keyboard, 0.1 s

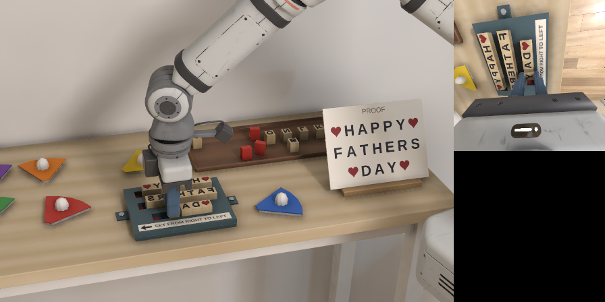R -86 703 1037, -3 99 13, 25 13 -96, 19. Base. Camera 743, 1 50 87, 100 -1 0

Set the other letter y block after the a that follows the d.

> f1 s2 k1 x19
